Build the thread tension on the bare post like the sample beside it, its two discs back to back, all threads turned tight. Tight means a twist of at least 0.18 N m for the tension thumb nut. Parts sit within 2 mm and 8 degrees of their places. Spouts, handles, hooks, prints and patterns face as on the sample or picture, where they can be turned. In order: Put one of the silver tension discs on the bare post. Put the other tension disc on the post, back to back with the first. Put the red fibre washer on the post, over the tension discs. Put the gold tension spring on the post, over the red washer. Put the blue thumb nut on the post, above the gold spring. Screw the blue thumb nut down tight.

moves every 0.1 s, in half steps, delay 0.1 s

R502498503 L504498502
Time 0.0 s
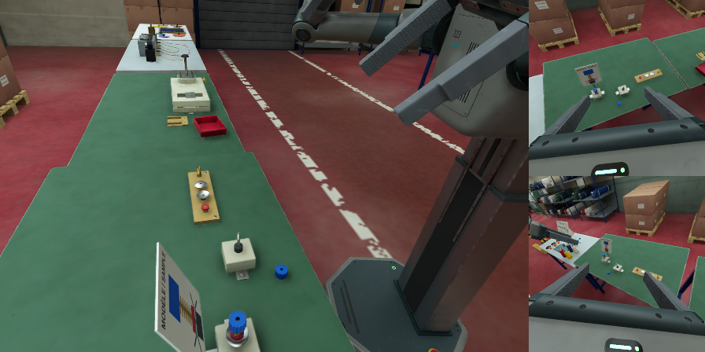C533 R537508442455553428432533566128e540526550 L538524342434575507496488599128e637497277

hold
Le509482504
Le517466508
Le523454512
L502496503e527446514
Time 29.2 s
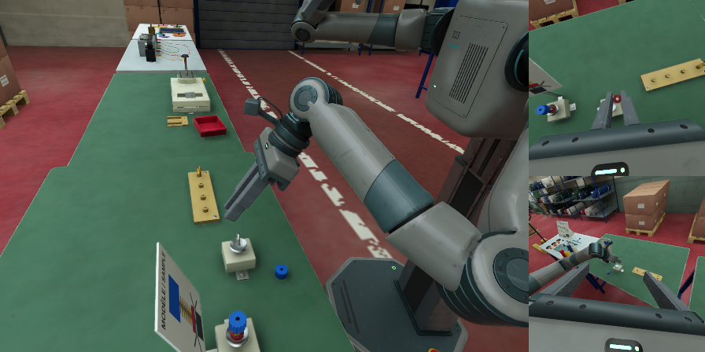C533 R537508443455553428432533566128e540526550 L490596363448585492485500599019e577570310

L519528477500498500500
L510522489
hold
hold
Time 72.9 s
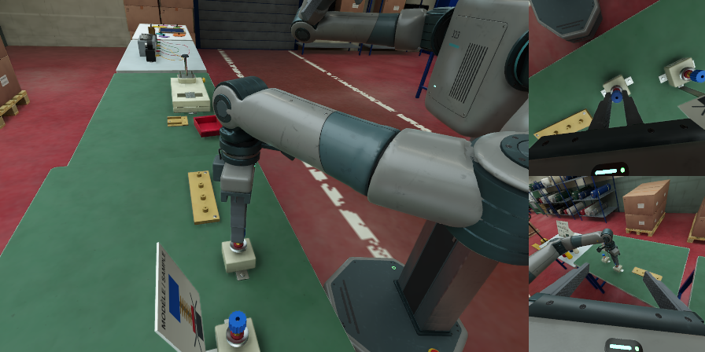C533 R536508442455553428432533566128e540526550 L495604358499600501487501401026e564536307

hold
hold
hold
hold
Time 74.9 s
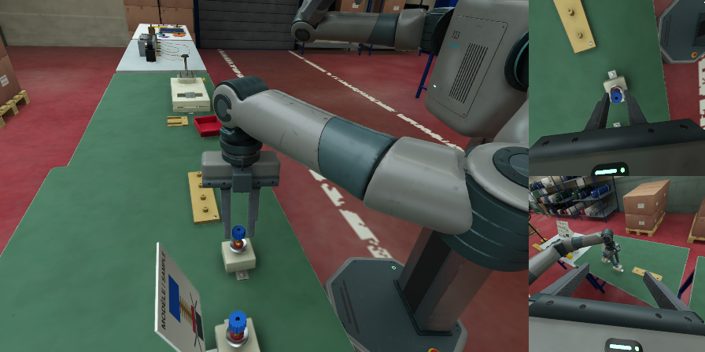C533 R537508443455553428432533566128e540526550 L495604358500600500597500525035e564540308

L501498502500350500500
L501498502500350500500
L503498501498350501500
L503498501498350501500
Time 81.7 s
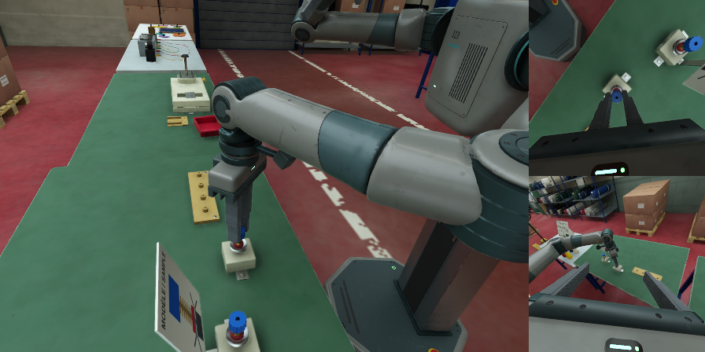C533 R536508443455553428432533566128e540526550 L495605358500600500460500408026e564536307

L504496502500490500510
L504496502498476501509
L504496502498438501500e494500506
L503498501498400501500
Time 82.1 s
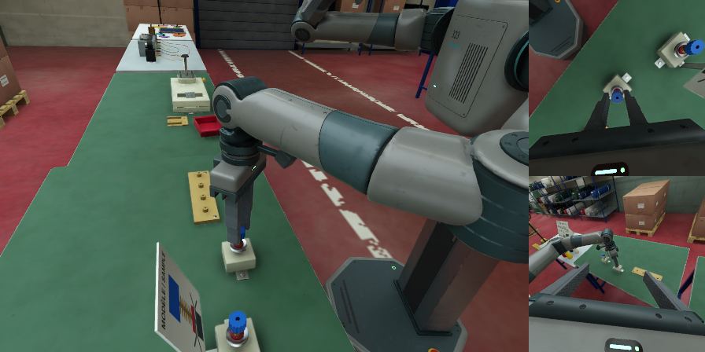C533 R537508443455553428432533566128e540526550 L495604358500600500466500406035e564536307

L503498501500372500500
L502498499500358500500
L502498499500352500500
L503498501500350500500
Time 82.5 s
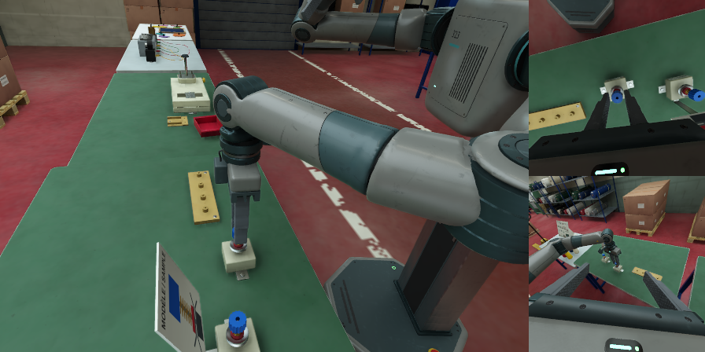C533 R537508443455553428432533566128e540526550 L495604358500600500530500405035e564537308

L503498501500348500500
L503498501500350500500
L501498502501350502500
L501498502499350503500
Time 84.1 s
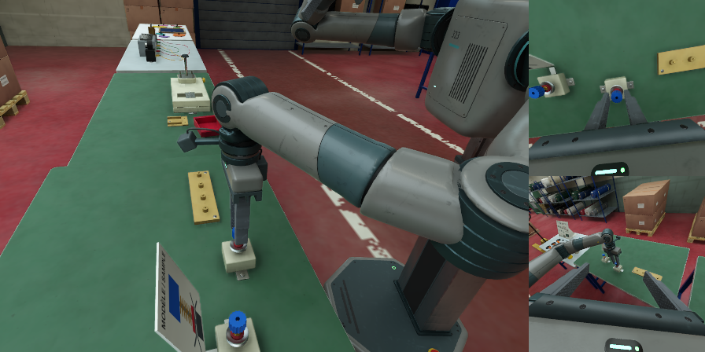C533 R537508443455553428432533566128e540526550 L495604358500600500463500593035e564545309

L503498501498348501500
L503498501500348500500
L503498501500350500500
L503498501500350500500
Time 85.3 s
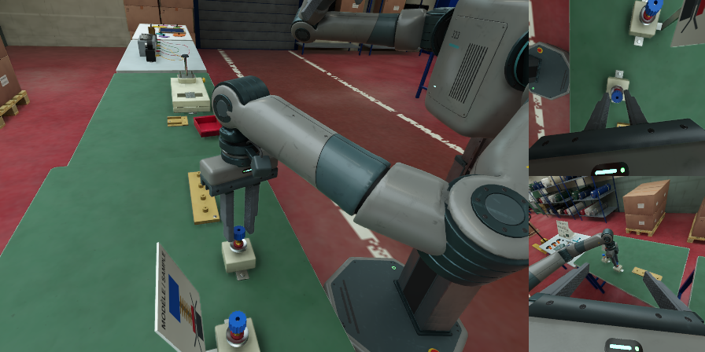C533 R537508443455553428432533566128e540526550 L495604358500600500417500445035e565552312

L503498501500502500487
L503498501500508500500
L503498501500524500500
L504498502500560500500
L504498502500598500500
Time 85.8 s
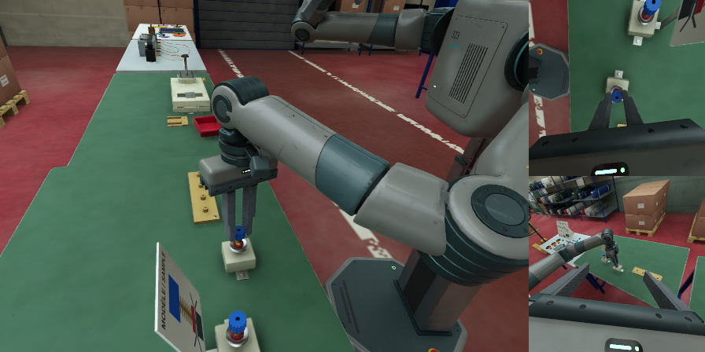C533 R536508443455553428432533566128e540526550 L495604358500600500415500448026e565552312

L504498502500628500494
L504498502500644500500
L504498502500650500500
L504498502500650500500
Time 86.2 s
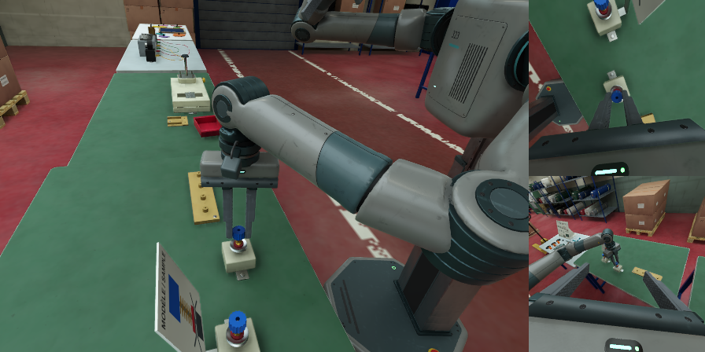C533 R537508443455553428432533566128e540526550 L495605358500600500401500513025e565549311

L503498501500650500500
L503498501499652498500
L503498501499652498500
L503498501499646498500
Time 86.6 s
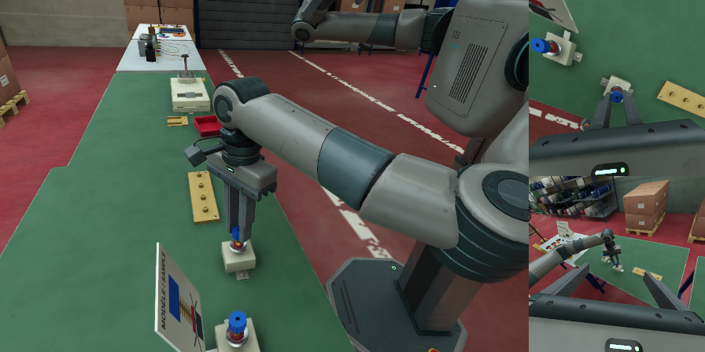C533 R537508442455553428432533566128e540526550 L495605358500600500432500574025e565547310

L504498502499620498500
L504498502499592498500
L504498502499568498500
L504498502499556498500
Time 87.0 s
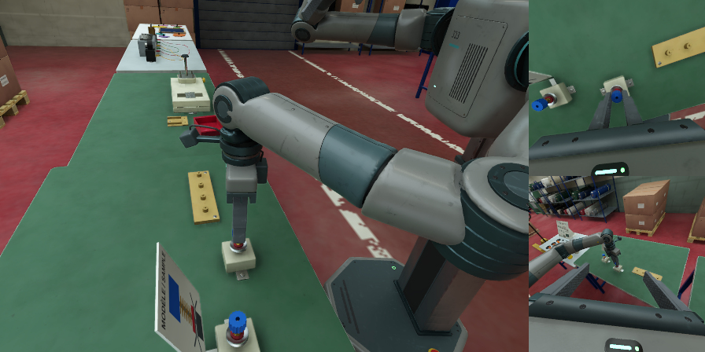C533 R537508442455553428432533566128e540526550 L495605358499600500495500600025e565544309

L504498502499552498500
L504498502499556498500
L504498502499580498500
L504498502499608498500
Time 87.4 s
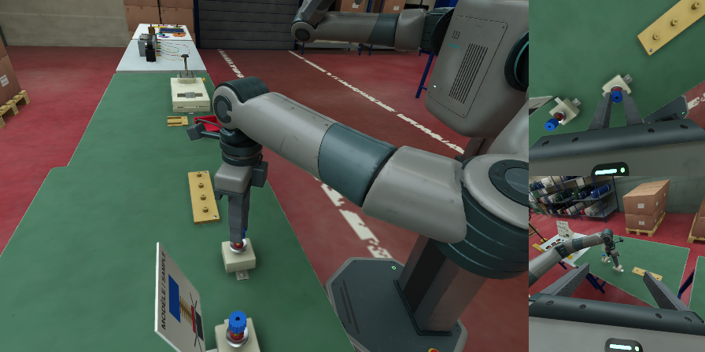C533 R536508442455553428432533566128e540526550 L495605358500600500529500596025e564543309

L504498502499632498500
L504498502499640498500
L504498502499620498500
L504498502500592500500
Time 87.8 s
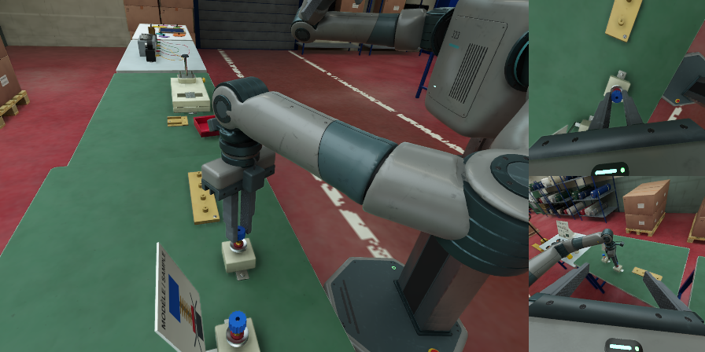C533 R537508442455553428432533566128e540526550 L495605358500600500576500565025e564542309

L504498502500568500500
L504498502500556500500
L504498502500552500500
L504498502500554500500
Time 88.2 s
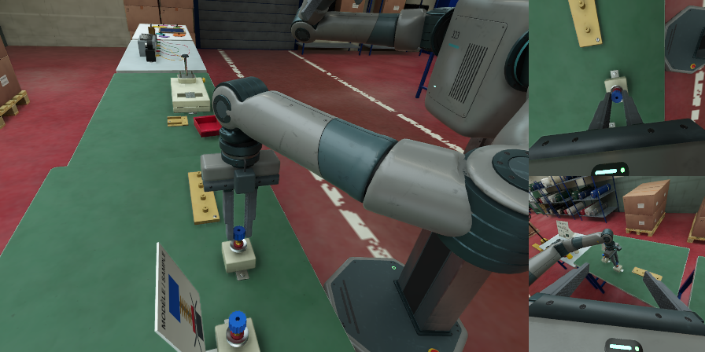C533 R536508442455553428432533566128e540526550 L495605358500600500597500525025e564541308

L504498502500578500500
L504498502499608498500
L504498502499632498500
L504498502499644498500
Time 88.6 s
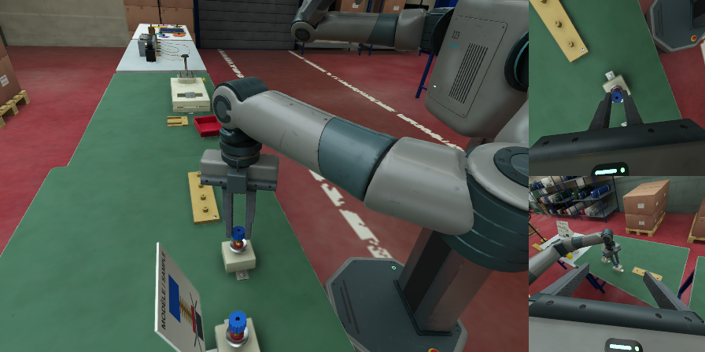C533 R536508442455553428432533566128e540526550 L495605358500600500599500487025e564540308

L504498502499648498500
L504498502499650498500e494480501
L504498502499650498500
L504498502499652498500
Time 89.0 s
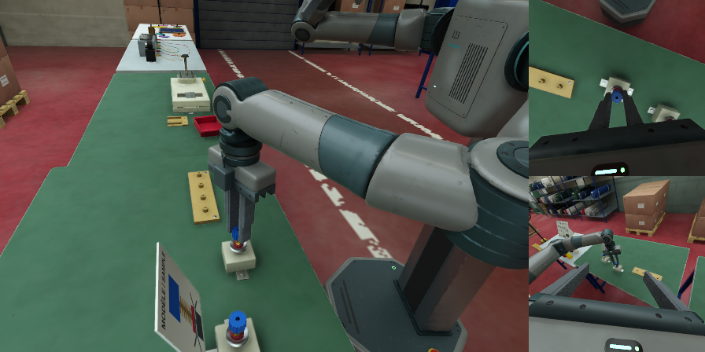C533 R537508442455553428432533566128e540526550 L495605358499600500562501422025e564538308

L504498502499652498500
L504498502499644498500
L504498502499606498500
L504498502497562499500
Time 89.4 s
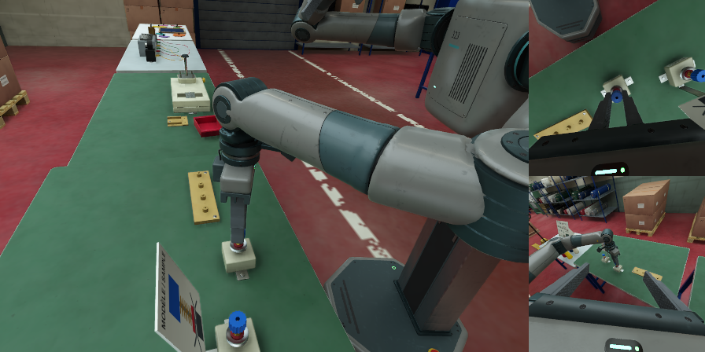C533 R537508442455553428432533566128e540526550 L495605358500600501487501401025e564535307

hold
hold
hold
hold
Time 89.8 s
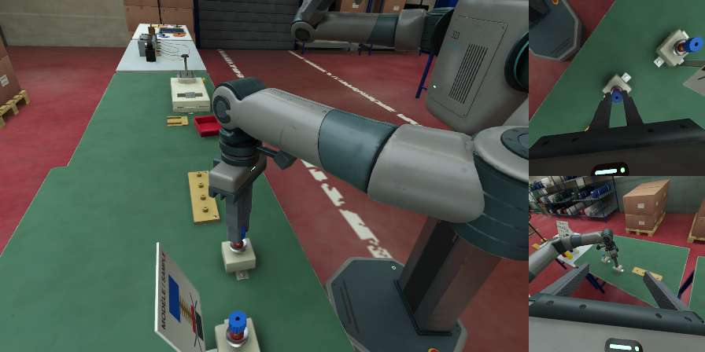C533 R536508442455553428432533566128e540526550 L495605358500600500461500408025e564535307

L504498502499490498510
L504498502499476498509
L503498501500438500500
L503496501498400501500
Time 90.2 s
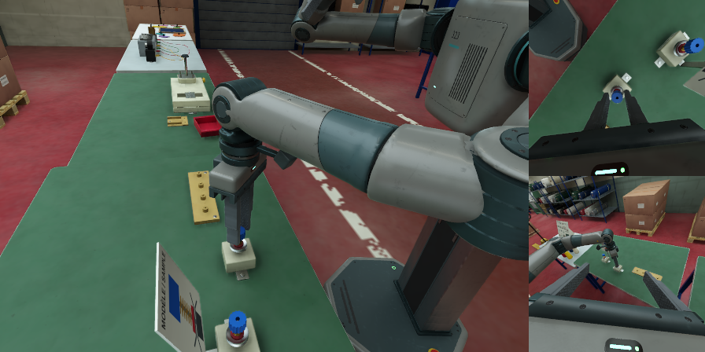C533 R537508443455553428432533566128e540526550 L495605359500600500464500407035e563535307

L502498499498370501500
L503498501498358501500
L501498502500352500500
L501496502501350502500
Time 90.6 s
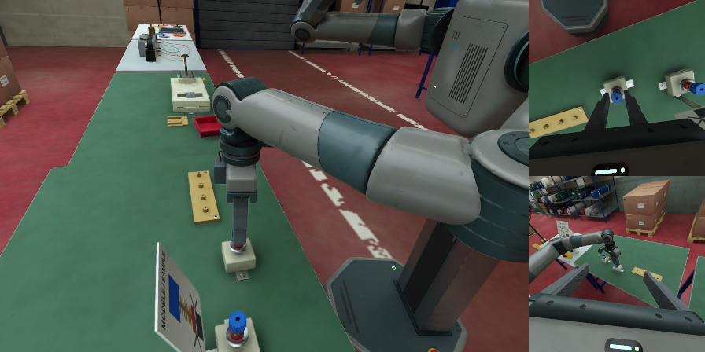C533 R537508443455553428432533566128e540526550 L495605358500600500531500405034e563537308

L503498501501350502500
L503498501498350501500
L503498501500350500500
L501498502500350500500
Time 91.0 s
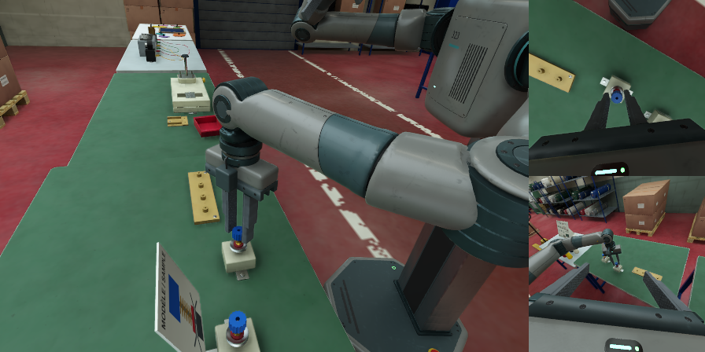C533 R537508443455553428432533566128e540526550 L495605358500600500585500447034e564538308

L501498502501350502500
L503498501498350501500
L503496501498350501500
L503496501498350501500
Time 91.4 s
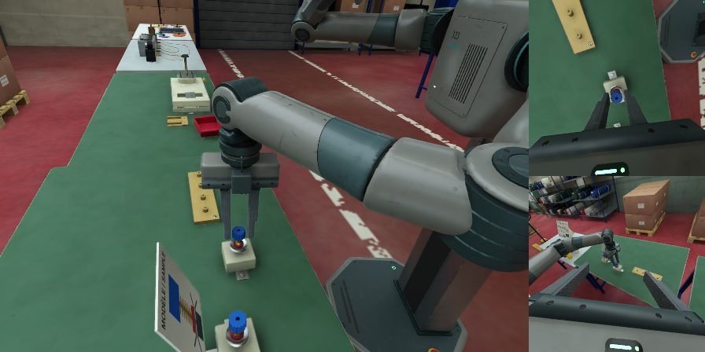C533 R537508443455553428432533566128e540526550 L495605358500600500597500524034e564541308

L503498501501348502500
L503498501501348502500e499510505
L503498501500350500500
L501498502498350501500
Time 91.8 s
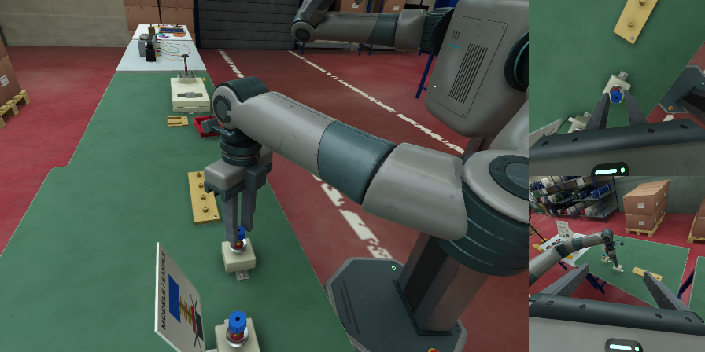C533 R537508443455553428432533566128e540526550 L495605358500600500550500587034e564543309

L501498502498350501500
L501500502498350501500
L501498502501350502500
L503498501500350500500
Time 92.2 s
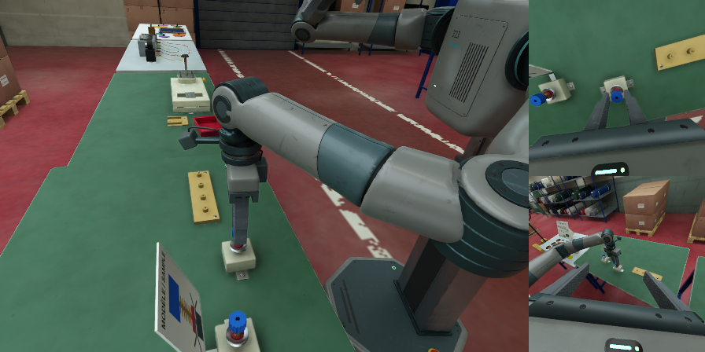C533 R537508443455553428432533566128e540526550 L495605358500600500472500596034e564544309

L503498501500350500500
L503498501498350501500
L503496501498348501500
L503498501498348501500
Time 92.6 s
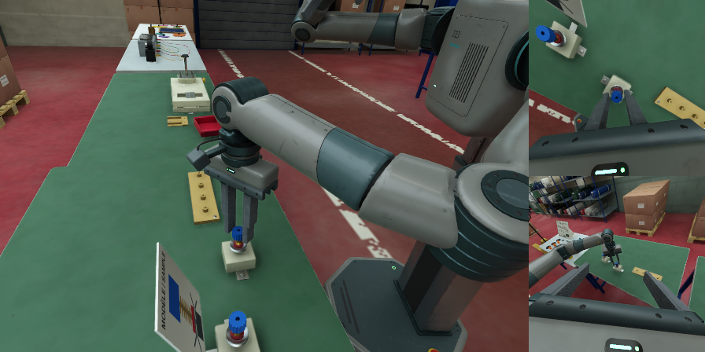C533 R537508443455553428432533566128e540526550 L495605358500600500412500547034e565547310

L503498501500348500500
L503498501500358500500
L503498501500394500500
hold
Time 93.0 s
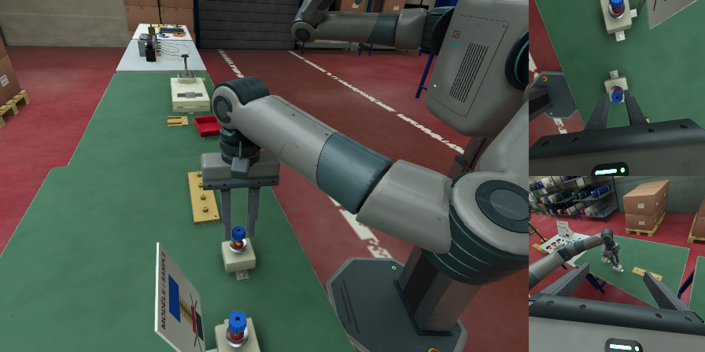C533 R537508443455553428432533566128e540526550 L495605358500600500405500469034e565551311

hold
hold
hold
hold
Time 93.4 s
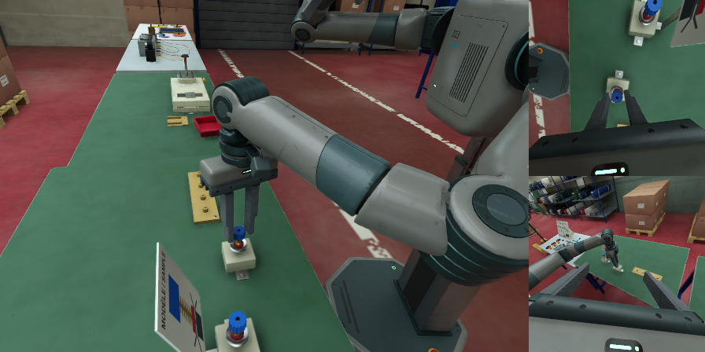C533 R537508443455553428432533566128e540526550 L495605358500600500416500445034e565552312

L503498501500508500487
L503498501500524500500
L504498502500560500500
L504498502500600500500
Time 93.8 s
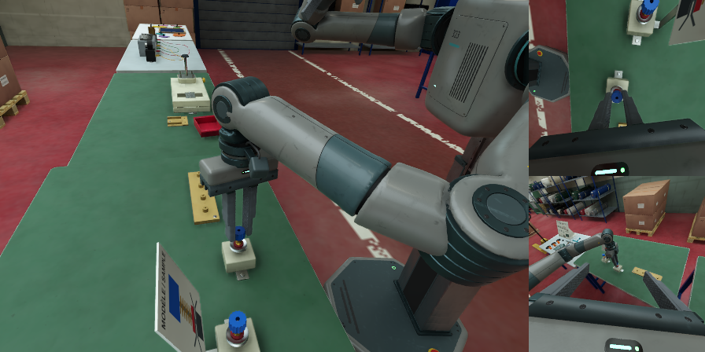C533 R536508443455553428432533566128e540526550 L495605358500600500413500450025e565552312

L504498502500628500495
L504498502500644500500
L504498502500648500500
L504498502500650500500
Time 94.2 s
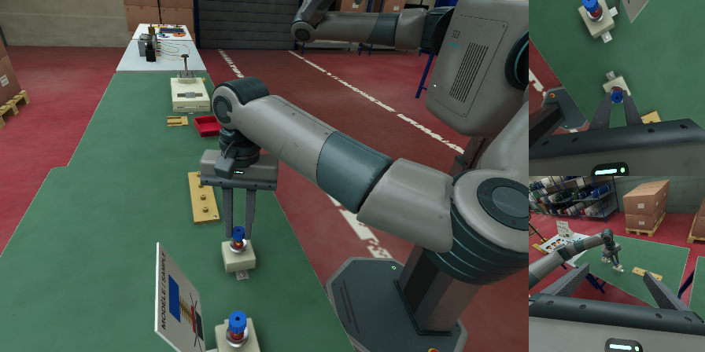C533 R536508443455553428432533566128e540526550 L495605358500600500401500513025e565549311

L504498502500650500500
L504498502499646498500
L504498502499622498500
L504498502499594498500
